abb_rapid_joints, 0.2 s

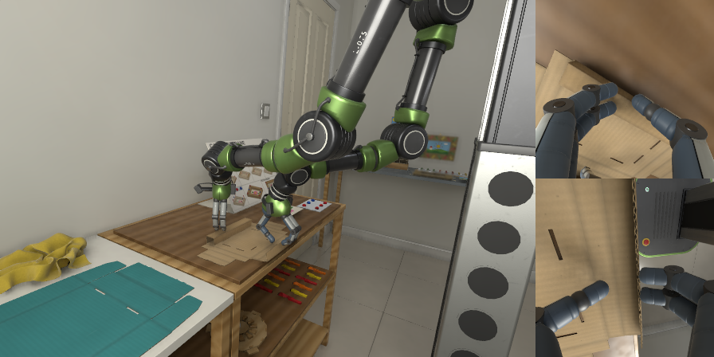R joints -46 2 79 -24 -61 -128, 374 56 810, -17 -1 -99, -98 -4 17, 29, tips 0 -25 130, 12 22 130, -12 22 130. L joints -8 14 67 36 -58 117, 570 96 834, 0 0 -100, 53 -85 0, 16, tips 0 17 145, 12 -16 147, -12 -16 146. Torso joints 763. Base. Camera -34 796 1195, 52 -83 -22, -84 -54 6
T_ROB_R: MoveAbsJ [-46.3,1.7,79.5,-23.7,-60.9,-128.1], vmax, fine, tool0;
T_ROB_R: g_MoveTo 29.5;
T_ROB_R: Set_thumb [0.0,-24.6,130.0];
T_ROB_R: Set_index [11.5,21.9,129.9];
T_ROB_R: Set_middle [-11.5,22.0,129.9];
T_ROB_L: MoveAbsJ [-8.1,13.9,66.6,35.6,-57.9,116.8], vmax, fine, tool0;
T_ROB_L: g_MoveTo 15.9;
T_ROB_L: Set_thumb [0.0,16.7,145.3];
T_ROB_L: Set_index [11.5,-16.3,146.8];
T_ROB_L: Set_middle [-11.5,-16.2,146.5];
Set_torso [763.5];
Set_base [0.0,0.0,0.0];

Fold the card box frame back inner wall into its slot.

T_ROB_R: MoveAbsJ [-51.5,-2.9,83.4,-32.7,-58.6,-118.9], vmax, fine, tool0;
T_ROB_R: g_MoveTo 25.5;
T_ROB_R: Set_thumb [0.0,-22.3,129.2];
T_ROB_R: Set_index [11.5,20.6,129.8];
T_ROB_R: Set_middle [-11.5,20.6,129.7];
T_ROB_L: MoveAbsJ [-8.0,13.9,64.8,36.6,-56.4,115.2], vmax, fine, tool0;
T_ROB_L: g_MoveTo 20.3;
T_ROB_L: Set_thumb [0.0,17.5,145.4];
T_ROB_L: Set_index [11.5,-18.1,147.3];
T_ROB_L: Set_middle [-11.5,-24.5,150.5];
Set_base [-0.1,0.0,0.0];
